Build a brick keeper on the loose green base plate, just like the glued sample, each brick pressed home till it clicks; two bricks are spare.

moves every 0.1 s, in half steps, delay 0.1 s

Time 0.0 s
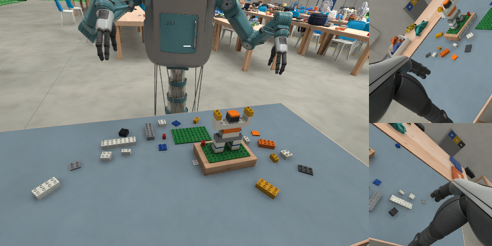C535 R435553434500600500499500400096t515488623i521606624m504606625e394547501 L616574482500600500501500600096t515512623i521394624m504394625e609561568

hold
Lm500502500
Li498500500m500519499
Li496500500m500544485
Li495500500m501556462
Li496500500m502543456
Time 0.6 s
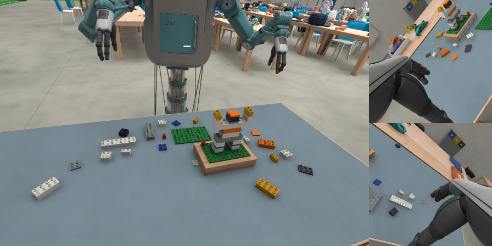C535 R435553434500600500499500400096t515488623i521606624m504606625e394547501 L616574482500600500501500600087t515512623i519395624m504426619e609561568

Lm502520467
hold
Lm501502493
Lm500500495
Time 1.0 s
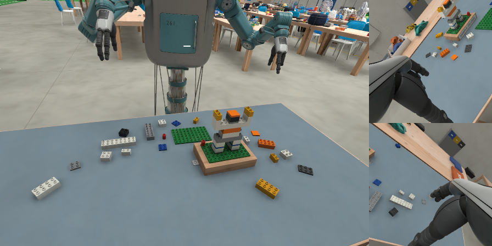C535 R435553434500600500499500400096t515488623i521606624m504606625e394547501 L616574482500600500501500600072t515512623i516395624m506457578e609561568

hold
Ri501500500
Ri502500500m501500500
Rm502500500
Rm502500500
hold
Ri501500500
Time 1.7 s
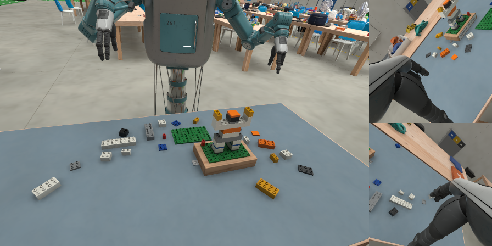C535 R435553434500600500499500400096t515488623i524605624m506606625e394547501 L616574482500600500501500600072t515512623i516395624m506456574e609561568

hold
Ri501498501 Li500503501
R504504501t500505501i500491501m500494500 L501502494500496500500t500494501i500511501
R510508501500502500500t500511501i500486501m500488500 L500504486500492500500t500489502i500516500
R520516503500504500500t500512501i500488500m500488500 L499506474500486500500t500488501i500514496
R528522504500506500500t500513500i500490499m500488500 L499508462500480500500t500489500i500512489
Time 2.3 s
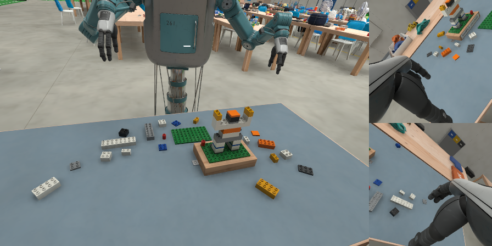C535 R437555434500600500497500400082t515497624i524592626m506596625e395548500 L616575479500600500496500600054t515503625i516411624m506456574e609561565

R534528504500508500500t500512500i500489500m500488500 L500512452500474500500t500490494i501512484
R539534507500510500500t500512500i500488500m500488500 L499514443500468500500t500489488i501509487
R543538508500512500500t500513500i500487500m500488500 L498516437498466500500t500488483i500503492
R546540506500512500500t500511500i500488500m500488500 L498516437498464500500t500492488i499501498
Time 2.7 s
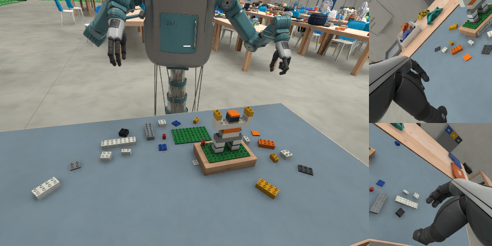C535 R445562436500600500490500401054t515512624i524579625m506582625e401553500 L616578468500600500474500597034t516488614i517423608m506456574e611561555

R546538506500510500500t500510500i500488500m500488500 L500516437500464500500t499495498i500505499m500500499
R543538508500510500500t500509500i500495500m500488500 L501516436500466500500t500499498i500501500m500500501
R543540508500510500500t500509500i500495500m500495500 L498518437498466498500t500498498i500502499m500500499
R543540508500510500500t500503500i500498500m500496500 L498518437498464498500t501494496i501504498m500500497
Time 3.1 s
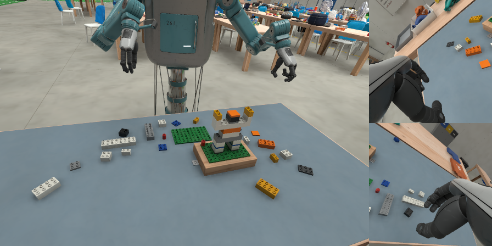C535 R455570437500600500482500402031t515523624i524569625m506569625e408557500 L616581454500600500450500586028t516484609i516425607m506456574e610563541

R543540508500510500500t500504500 L498518437500464500500t500501499i500499500m501500500
R544540506500512500500t500502499i500498499m500497499 L498518437498466500500t501501499m500500501
R544540506500512500500t500507498i499496499m500495498 L498520437498466500500
R543540508500510500500t500501500i500500501m501500500 L498520437500466500500t500500499
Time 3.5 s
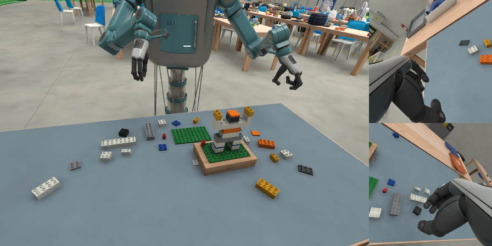C535 R464579439500600500474500404023t515527624i524565625m506566625e416562500 L616585441500600500429500570028t516483607i516424607m506456574e603564526

R541542508500510500500i500501501 L498522439500466500500
R542542506498510500500m500502501 L498522439498464498500
R540542505498510500500 L498524439498464498500
R539544507500510500500 L500526439498466500500
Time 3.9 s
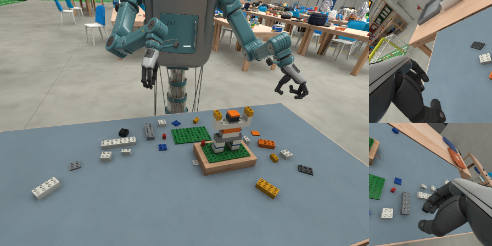C535 R473588440500600500467500406025t515527624i524566626m506567625e424565501 L616590427500600500413500549027t516482606i516424607m506456574e594563510

R533542506500510500500 L499528445500470500500
R526536503500508500500e522506503 L500526458500474500500
R518528504500506500500 L500522472498480500500
R510518501 L498518486498486500500
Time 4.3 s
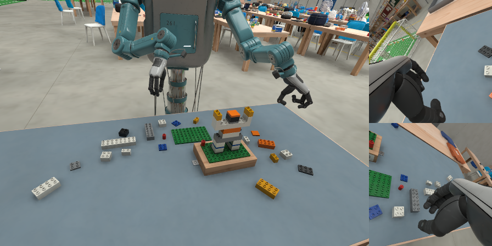C535 R478595441500600500461500408025t515527624i524566626m506567625e429567502 L616595418500600500405499531027t516482606i516424607m506456574e587558498

R504512503500502500500 L499512494
L500506498500498500500
hold
hold
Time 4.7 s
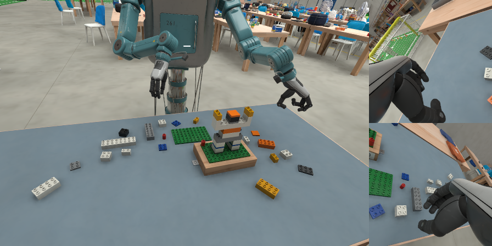C535 R479597441500600500460500408025t515527624i524566626m506567625e430568503 L616597417500600500404500528027t516482606i516424607m506456574e585557497

hold
B504502498
B514508494
B527516490
B538523485
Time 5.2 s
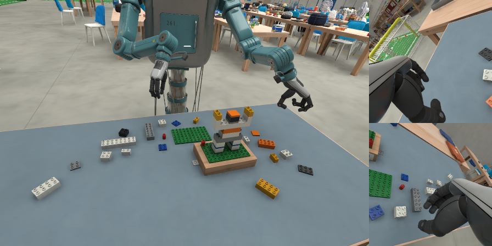C535 R479597440500600500459500409025t515527624i524566626m506567625e430568501 L615596414500600500404500529027t516482606i516424607m506456574e586557494

B545527482
B548529481
B547528481
B541524483
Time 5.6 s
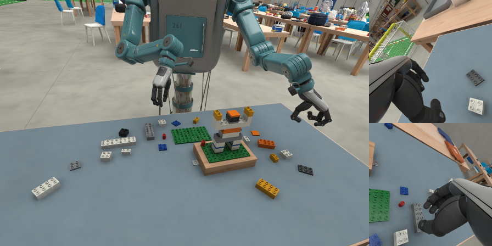C535 R485597419500600500454500411025t515527624i524566626m506567625e440568481 L619597385500600500406500535027t516482606i516424607m506456574e595557464

R500500500 B531518487
B518511492
hold
hold
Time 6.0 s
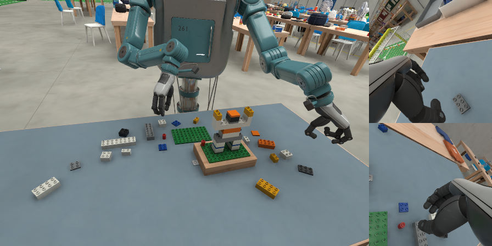C535 R487597406500600500451500413025t515527624i524566626m506567625e444568473 L620597369500600501407499538027t516482606i516424607m506456574e598557452

hold
hold
hold
hold
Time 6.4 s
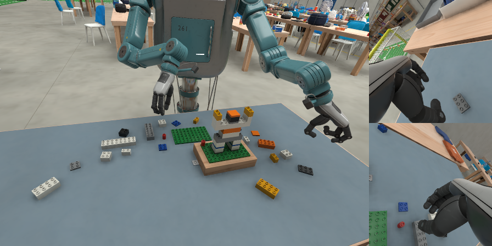C535 R486597408500600500451500413025t515527624i524566626m506567625e443568474 L620597370500600500407500538027t516482606i516424607m506456574e598557453

hold
R500502500 L500502500
R500514500e518528515 L500514500e490518500
R500530500e535558525 L500532500e484540497
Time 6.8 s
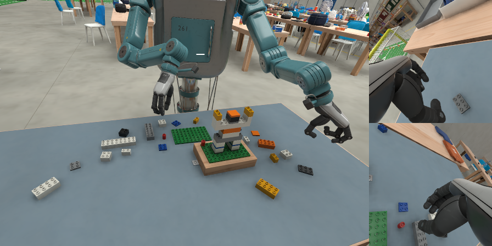C535 R486597407500600500451500413025t515527624i524566626m506567625e445570475 L620597370500600500407500538027t516482606i516424607m506456574e597558452

R502546500e541572529 L500548500e482556497
R500554498500500500500e539572529 L500554498e482558497
R500552500e535566525 L500552500e482556497
R500544502e531558519 L500544500e486554498
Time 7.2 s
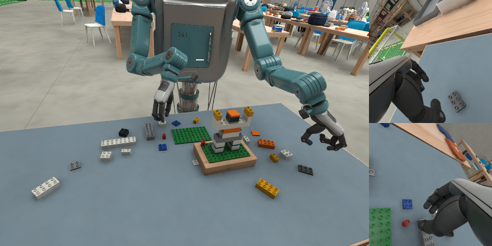C535 R487606407500600500451501413025t515527624i524566626m506567625e451581480 L620606370499600500407499538027t516482606i516424607m506456574e594567452

R500540500e533556519 L500538500e486552496
R500532500e539554517 L500532500e486552496
R500518500e542544515 Le484542493
R500504500e532522513
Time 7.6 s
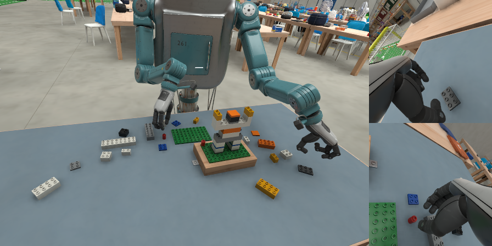C535 R486615407500600501451501413025t515527624i524566626m506567625e461596485 L620616370500600500407499538027t516482606i516424607m506456574e590581451

hold
hold
hold
L500504500
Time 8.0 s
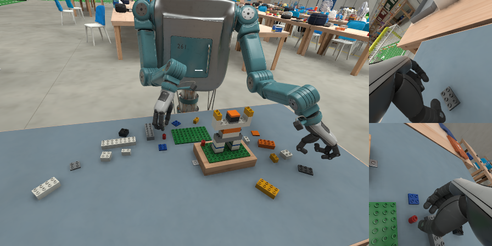C535 R486615407500600500451500413025t515527624i524566626m506567625e463596485 L620615370500600500407500538027t516482606i516424607m506456574e590581451

R500494496500494500500 L500514500
R498484492500488500500e479496483 L500524500
R497474484500482500500e465490471 L500538498
R497466478500478500500e467486467 L502546496
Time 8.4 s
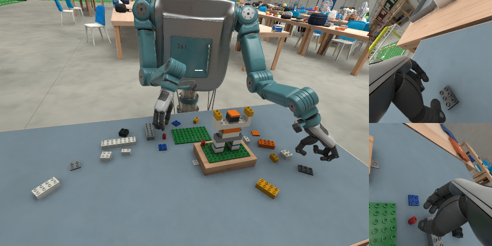C535 R486613406500600500456500410025t515527624i524566626m506567625e459595482 L620619370500600500407500538027t516482606i516424607m506456574e590582452

R497458474500472500500 L502538498
R495452470500466500500e467478461 L502524500
R493456470500468500500e457472457 L500512500
R495466474500476500500e455472461
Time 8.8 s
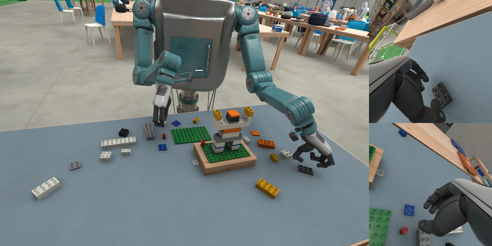C535 R485604400499600500477500403025t515527624i524566626m506567625e452590474 L621626369500600500407500538027t516482606i516424607m506456574e589582452

R497480482500482500500e465478473
R498492488500488498500e476486485
R498498494e488494494
Re496498498
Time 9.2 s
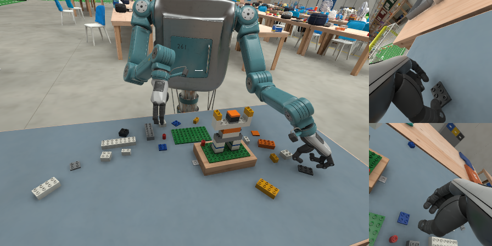C535 R485600397500600500488500401025t515527624i524566626m506567625e446587470 L620626369500600500407500538027t516482606i516424607m506456574e589582452

R500500500500500500500
hold
L500502500500498500500
L502510500
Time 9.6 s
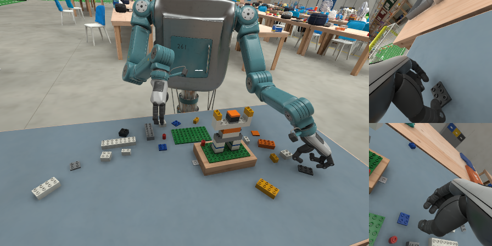C535 R485600397500600500488500401025t515527624i524566626m506567625e446587470 L620626369500600500407500537027t516482606i516424607m506456574e589582452

L502518500
L502526500
L500528498t500498500i500502500
L500520498t501495500i501505500
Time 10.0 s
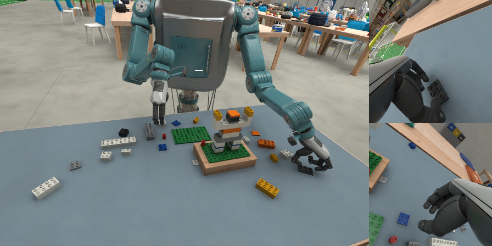C535 R485600397500600500488500401025t515527624i524566626m506567625e446587470 L621631369500600500407499537027t516482606i516424607m506456574e589582452

L500510500
Li501505500
Lt500501500i500501500
Lt499498499i500503499m500500498
Li500503499m500500497
Li500504499m500500497
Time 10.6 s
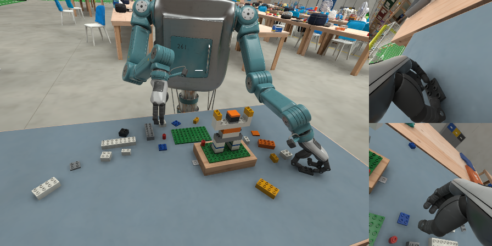C535 R485600397500600500488500401025t515527624i524566626m506567625e446587470 L621632369500600500407500537023t516480606i517427607m506456572e589582452

Lm500500497
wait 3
L500502502t500499500i500502500
L500500502t501500500i500501500
Lt500501500i500499500
L500500500t499502500i500498500
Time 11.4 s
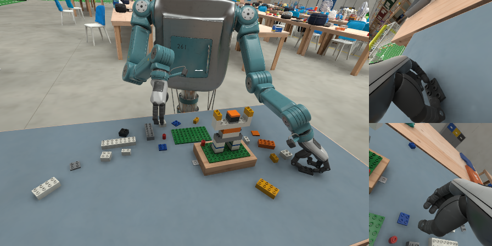C535 R485600397500600500488500401025t515527624i524566626m506567625e446587470 L621632369500600500407500537023t517480606i517427607m506456570e589582452

Lt499503500i500497500
L500498500t499503500i500497500
L500490500t499503500
L500482500t500501500m500500501
